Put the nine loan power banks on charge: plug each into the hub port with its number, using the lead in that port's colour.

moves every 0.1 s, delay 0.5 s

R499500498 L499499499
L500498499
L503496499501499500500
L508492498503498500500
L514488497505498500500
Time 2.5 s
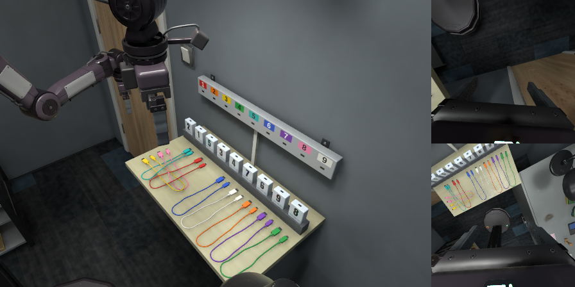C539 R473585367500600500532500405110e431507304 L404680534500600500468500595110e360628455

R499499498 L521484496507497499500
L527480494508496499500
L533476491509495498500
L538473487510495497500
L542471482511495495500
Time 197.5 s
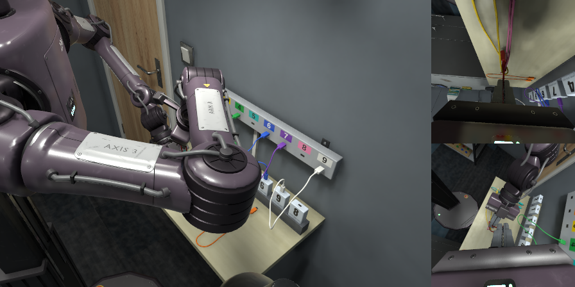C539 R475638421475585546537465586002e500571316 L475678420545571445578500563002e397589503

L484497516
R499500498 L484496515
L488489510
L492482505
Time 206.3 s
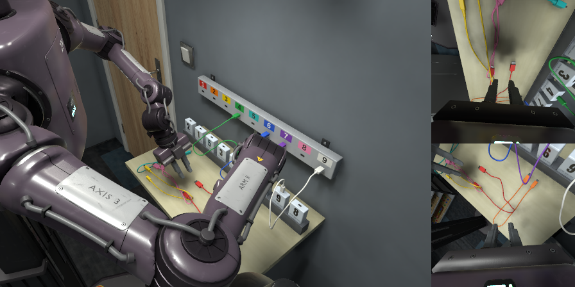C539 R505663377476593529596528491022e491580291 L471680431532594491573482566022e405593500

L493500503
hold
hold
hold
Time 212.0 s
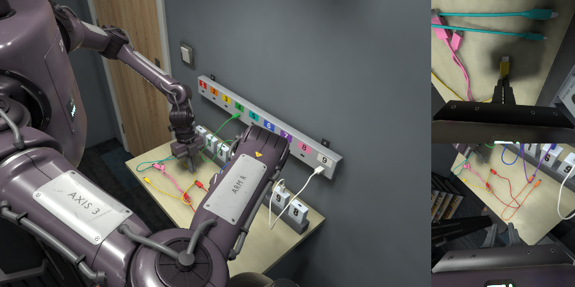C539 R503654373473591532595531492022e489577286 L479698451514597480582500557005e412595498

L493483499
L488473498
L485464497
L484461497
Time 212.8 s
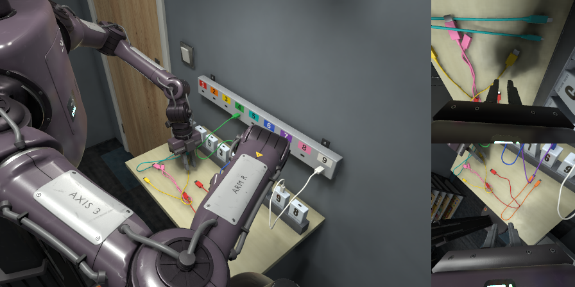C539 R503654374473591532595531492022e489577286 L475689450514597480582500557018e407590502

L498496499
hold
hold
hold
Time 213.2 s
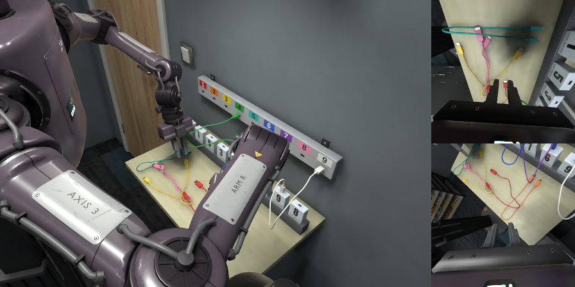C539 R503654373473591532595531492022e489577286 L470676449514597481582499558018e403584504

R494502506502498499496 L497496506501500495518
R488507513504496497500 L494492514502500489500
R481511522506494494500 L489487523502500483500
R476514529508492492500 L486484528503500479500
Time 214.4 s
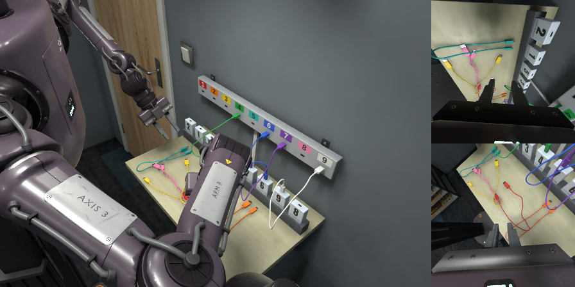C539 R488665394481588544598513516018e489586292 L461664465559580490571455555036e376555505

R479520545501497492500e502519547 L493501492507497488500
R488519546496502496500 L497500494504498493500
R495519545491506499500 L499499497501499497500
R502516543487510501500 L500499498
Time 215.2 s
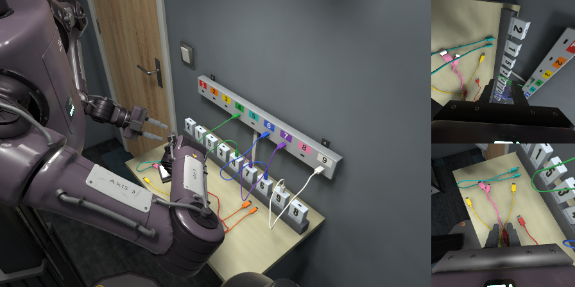C539 R471683430494588547595490530018e489603325 L455663463587549509540420546036e380576505

R502519506
R502518499
R501515498500500500482
R500510499
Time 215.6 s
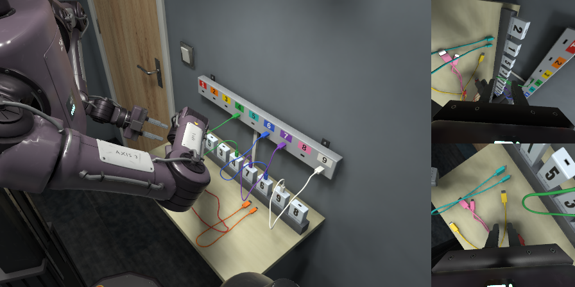C539 R474690448498596528599499511018e480604355 L456663463587548509539420546036e380577505

hold
hold
hold
hold
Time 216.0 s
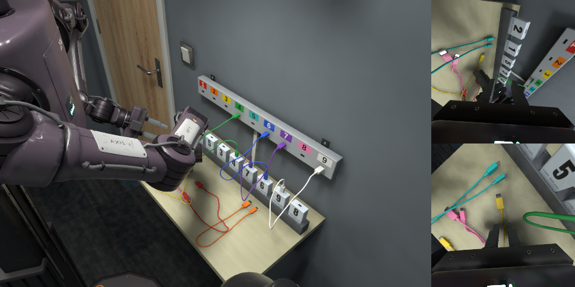C539 R474698449498597524600500508018e475605362 L456663462587548509540420546036e380577505

hold
hold
hold
hold
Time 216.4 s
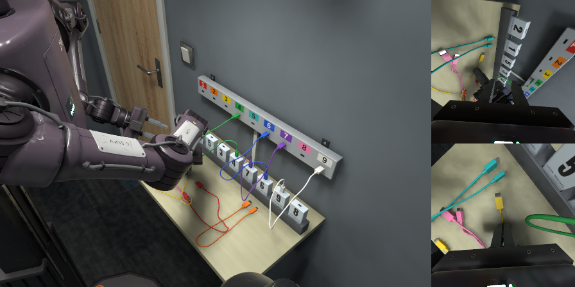C539 R474699450498597524600500508002e474605362 L456663463587548509539420546036e380577505

hold
R499499498
L499499498
hold
R499499498
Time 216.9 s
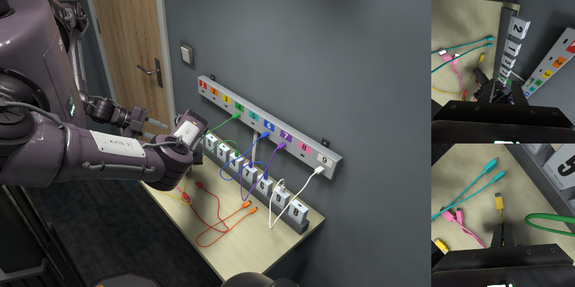C539 R474699450498597524600500508002e474605362 L456663463587548509539420546036e380577505

hold
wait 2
R497491496500497500500
R495482492500493500500e512492494
R494476489500489499500
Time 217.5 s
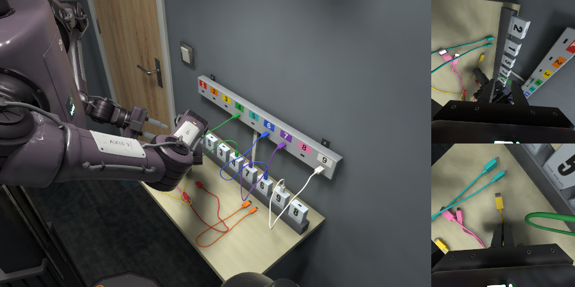C539 R474699449498597524600500508002e474605362 L456663462587548509539420546036e380577505

R493475487500485500500
R490475483499478500500
R488476479498471499500
R486476476498465500500
R485477474499461500500
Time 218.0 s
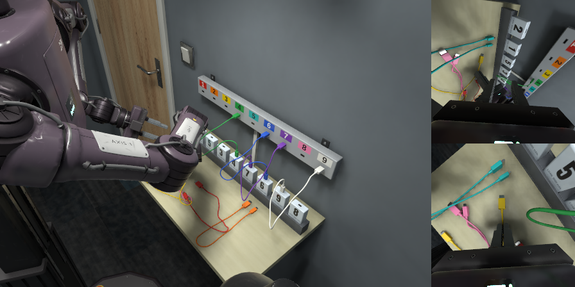C539 R473693447496597524598499518002e479603359 L456663462587548509539420546036e380577505

R487479473500459500500
R490481472500459500500
R495485471500460500500e511478498
R499489471500459499500e512469502
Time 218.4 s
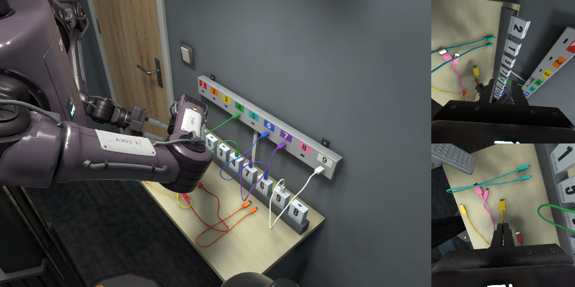C539 R468682439488598519583500556002e486597354 L456663462587548509539420546036e380577505

R504492470499459498500e510468504
R507493471499460498500e508466505
R508494471499460500500e506467505
R508494471499459501500e503466509
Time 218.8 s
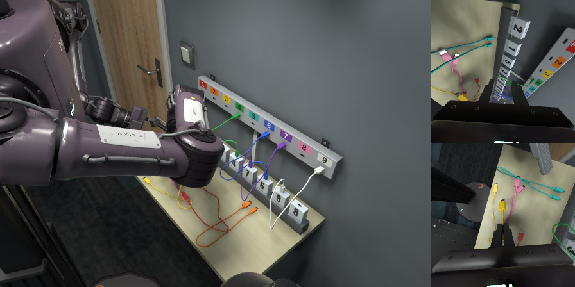C539 R464675429480598510541499591002e490591352 L456663462587548509539420546036e380577505

R511496472499459501500e501470508
R515498474500459501500e500476505
R519503478500459501500e499487505
R525506481501459500500e500490505
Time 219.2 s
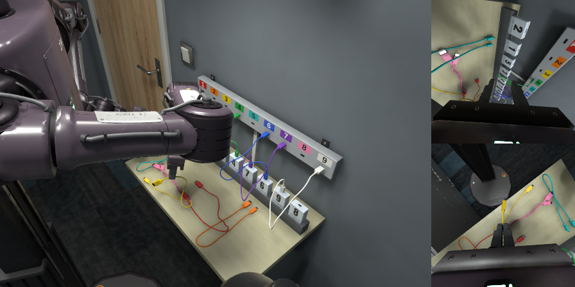C539 R467671415481598494473500596002e495574352 L456663462587548509539420546036e380577505

R529509483501459499500e499490505
R531511485501459499500
R532512486500459499500
R532513486499459499500e499502502
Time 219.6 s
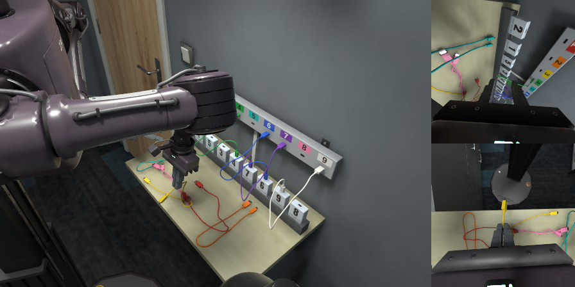C539 R474671404486598483422500562002e496563354 L455663462587548509539420546036e380577505

R532515488498462499500e502515497
R530519489498467499500e503523492
R527522492499473500500e502525493
R524524495499478500500e500527493
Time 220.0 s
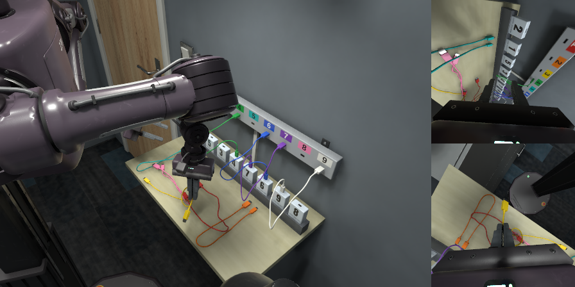C539 R487676397499598479400500505002e495559356 L456663462587548509539420546036e380577505

R519524496500483499500e499525494
R514523496500487499500e497522496
R509520497500491500500e497520496
R506516497500495500519e497518496
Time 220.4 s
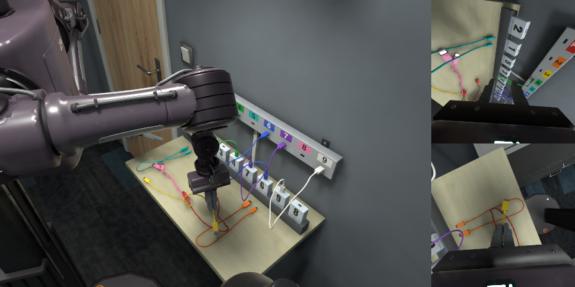C539 R501684393510597479410500456002e496567353 L456663462587548509540420546036e380577505

R503509497e498511498
R500502498e499504499
hold
R498499499500499500500
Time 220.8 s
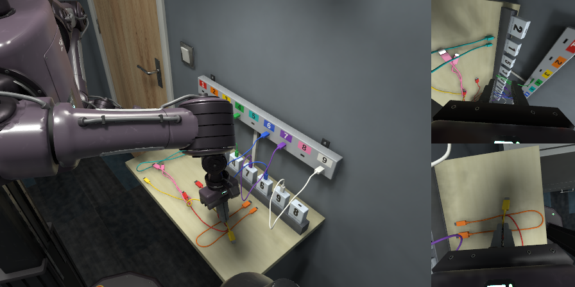C539 R508694392515597481421500438002e495577351 L456663463587548509539420546036e380577505

R499499499
R499498499
R497491497e502498494
R495481495e505496487
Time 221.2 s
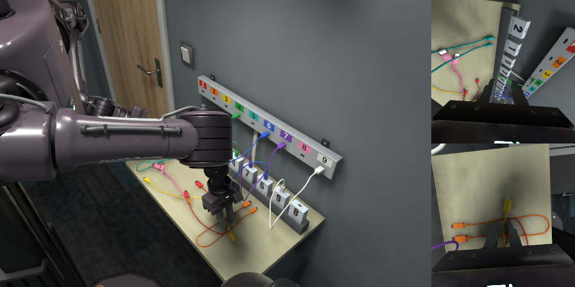C539 R509697392515597481422500437021e495580350 L456663462587548509540420546036e380577505

R493470493
R492461492
R491457492e508472489 L499499498
R490459492e506472491
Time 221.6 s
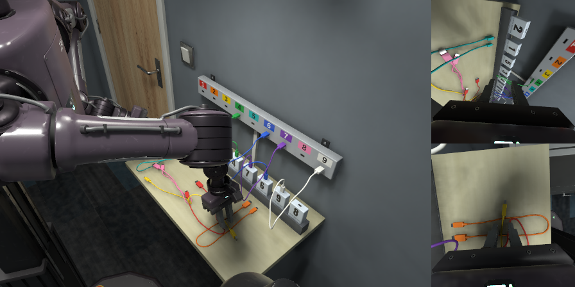C539 R508696392515597481423500436021e495580350 L456663462587548509539420546036e380577505

R492468493
R495478495
R497488497
hold
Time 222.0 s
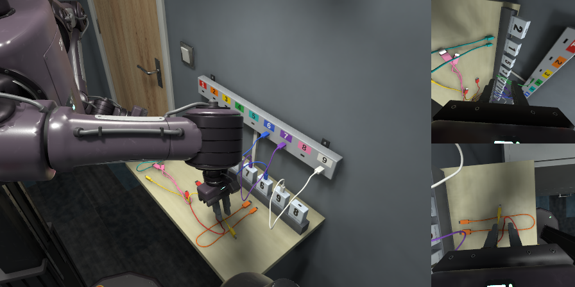C539 R505680389516597482423500436021e499570342 L456663462587548509539420546036e380577505

hold
R499500499
hold
hold
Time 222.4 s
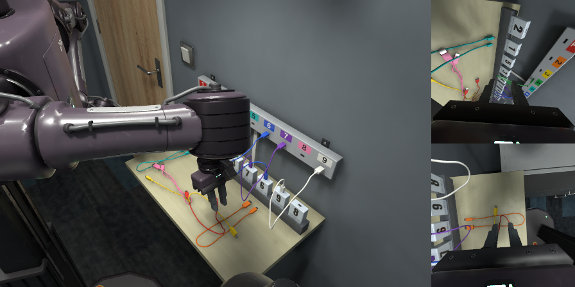C539 R503669387516597481423500436021e500563338 L456663462587548509539420546036e380577505

hold
hold
hold
hold
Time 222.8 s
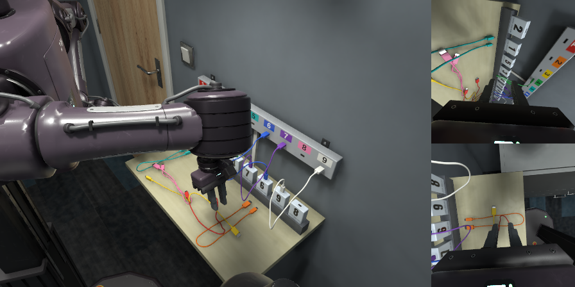C539 R503669387515597481423500436021e500563338 L456663462587548509539420546036e380577505

hold
R499498492504504497515 L499501498505503502479
R500497484509509495500 L500502496510506505500
R501495474514514493500 L501503494516510508500
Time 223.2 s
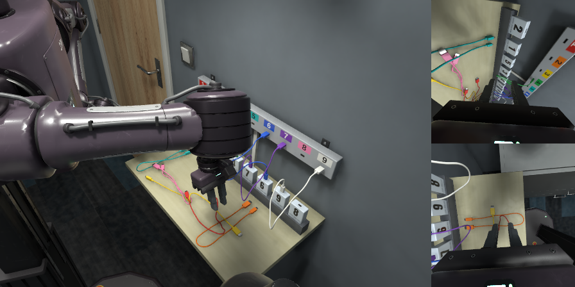C539 R503669387515597481423500436021e500563338 L456663462587548509539420546036e380577505

R501494467518517492500 L500506492521514511500
R500493463522519493500 L500507492523517513500
R500492461524521493500e481494416 L500507493524518513500
R500491463524523495500 L500507493523520513500
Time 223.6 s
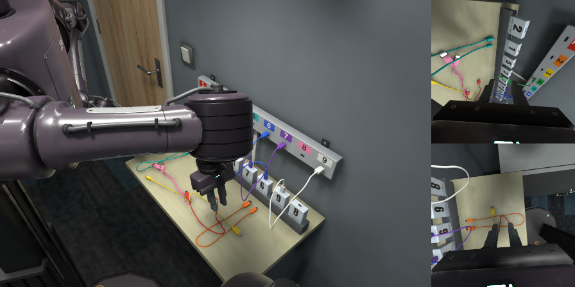C539 R503669385517597484420505440021e501563336 L456664462586550509543419541036e380577505

R500490467524524498500 L499508493522522514500
R501490470525526502500e442509423 L499508494522523514500
R502488475525529507500e438513436 L500508493522525514500
R502487480523531512500 L500508492522528515500
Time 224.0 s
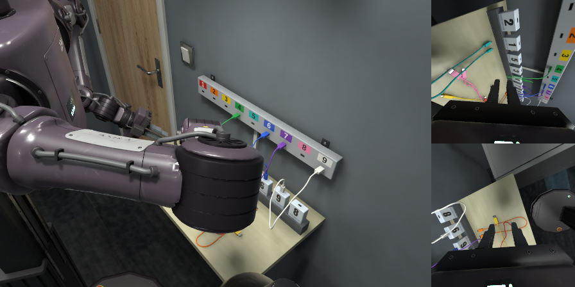C539 R504666369529595510409530473036e497561299 L457667459577563508563423498015e380574505

R503487487521531516500 L500509492521529515500
R503487496518532519500 L500511493519530516500
R502488500515532522500 L500511493517531516500
R502487502514531523500 L499511493516532516500e518511501
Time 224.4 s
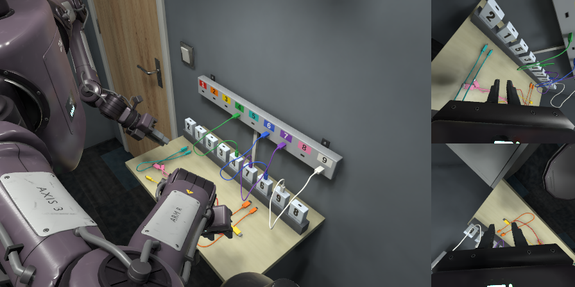C539 R504661357534588532407528523036e474564266 L457671456565576507568446451015e381572506

R501487501513532524500 L498513492514533516500e524515501
R501487501511530523500 L497513493512534516500
R501489501509526520500 L496513492510534516500
R500491501506521517500 L498513492508534516500
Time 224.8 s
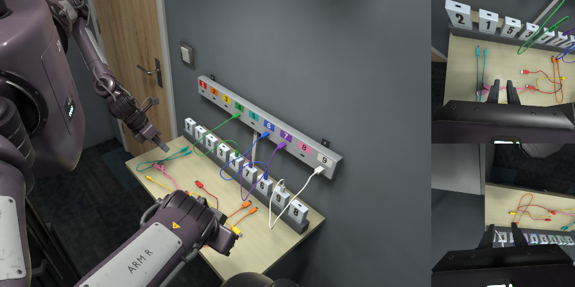C539 R505656353529587540423496563036e465564260 L457674453551586506549477416015e383572506

R500493500504515512500 L498513493507535516500
R500496500503509507500 L498512494505534515500
R499498500501504503500 L498510494503530513500
L497508494501524511500
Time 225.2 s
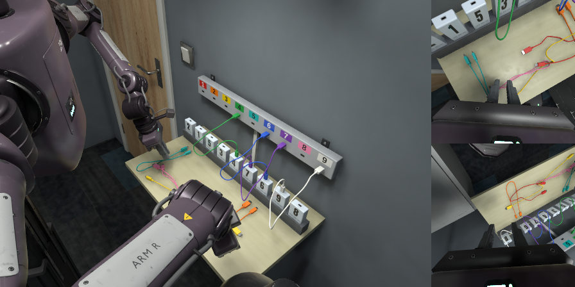C539 R506651354517587546471460587036e463563259 L457681450529596503496504400015e395581506

L497506496500517508500
L498503498500511505500
L498501499500505502500
hold
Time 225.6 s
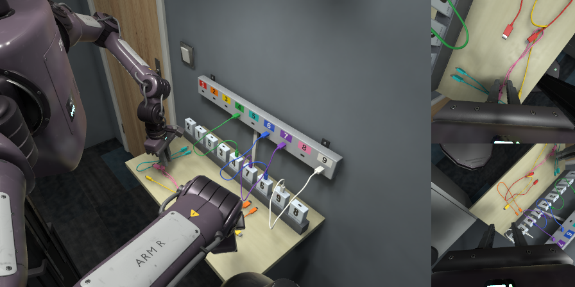C539 R507649354513587547490453588036e464563259 L458686447509600501448505415015e409588502

hold
hold
hold
R499500501 L500500501
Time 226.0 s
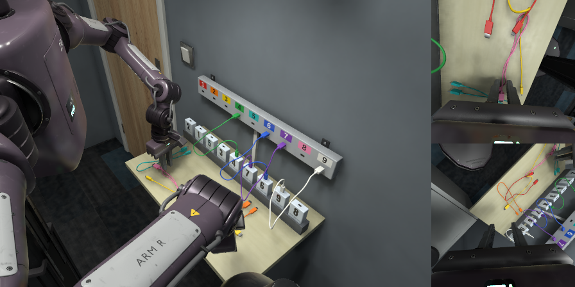C539 R507649354513587547490454588036e464563259 L457688446500600500432500426015e414590500

hold
L499499501
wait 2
L497507503500499500497
L495514505
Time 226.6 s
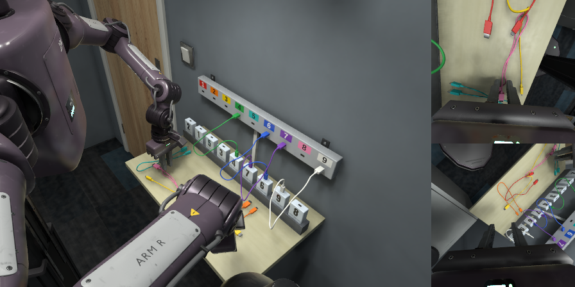C539 R507649354513587547490454588036e464563259 L457688446500600500433500426015e414590500

L494517505500499500500
L495517504
L497515502
L498512501
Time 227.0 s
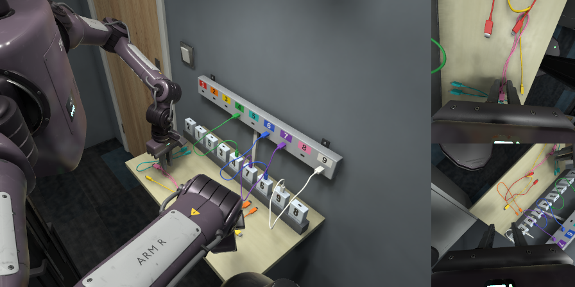C539 R507649354513587547490454588036e464563259 L457688446501600500433501426015e413591500

L499507500
hold
hold
L499499500500499500488
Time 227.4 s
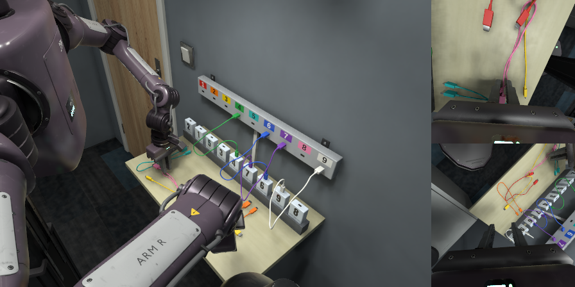C539 R507649354513587547490454588036e464563259 L455696448500600500434500425012e412592500

hold
hold
L499500500
hold
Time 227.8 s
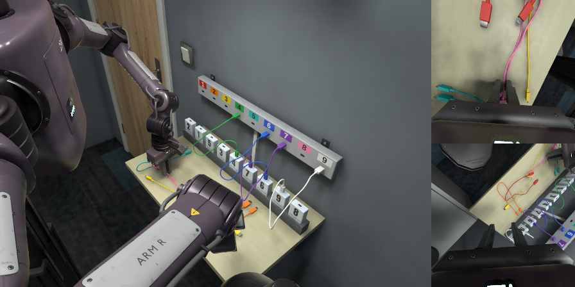C539 R507649354513587547490454588036e464563259 L455698448500600500434500425012e412593499

hold
hold
hold
L504497493499496498500
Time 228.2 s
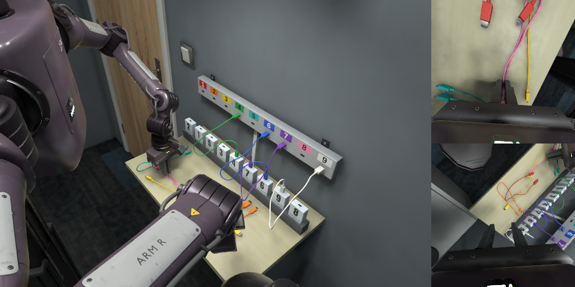C539 R507649354513587547490454588036e464563259 L455698448500600500434500424002e412593499

L508495486499492496500e506502498
L510492482498488495500
L510488479497484495500
L506482478496480497500
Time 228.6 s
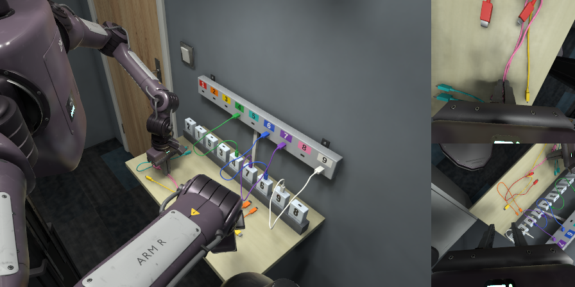C539 R507649354513587547490454588036e464563259 L455698448500600500434500424002e412593499

L503476477495478499500
L502473476494475500500
L502473474495473502500
L502475472497470505500e527509486
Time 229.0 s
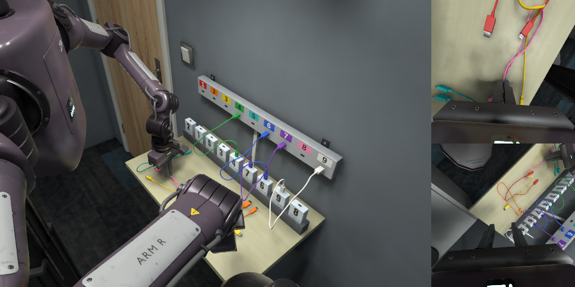C539 R507649354513587547490454588036e464563259 L459696442506600498446502416002e414594498

L503477469500467507500e543506479
L504480468503466508500e554500472
R499500500 L504483467505465510500e565485467
L503484467507463510500e570470462
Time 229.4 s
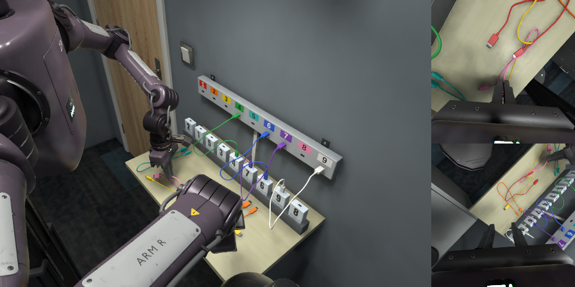C539 R507649354513587547490454588036e464563259 L461687433509599494474496404002e415595498

L504484469508461509500e562464458
L507489469506460506500e546468460
L511494469504459502500e534470465
L515501472500459499500e523473474
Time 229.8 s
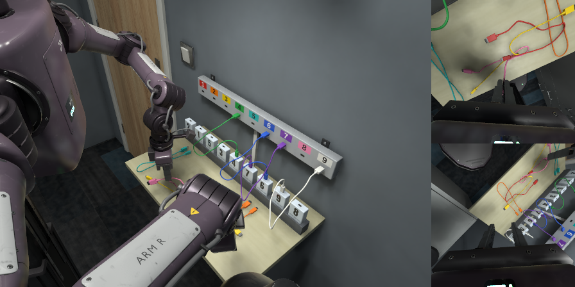C539 R507649354513587547490454588036e464563259 L462677420503600495521495402002e431597489

L519506475497459497500e513481485
L521509477495460496500e504499492
L522511477493460497500e498513497
L523512477493460497500
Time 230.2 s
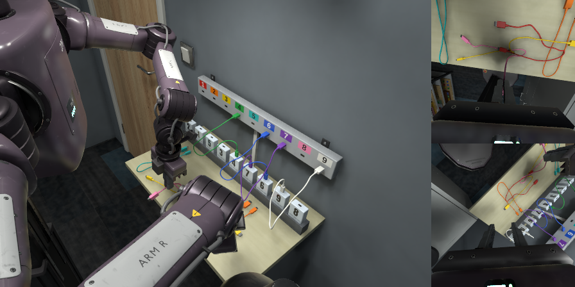C539 R507649354513587547490454588036e464563259 L466671404489599503576510436002e461581468

L523514478493461498500
L522517479496464499500e494529489
L520521482499467499500e497527480
L517524485502471499500
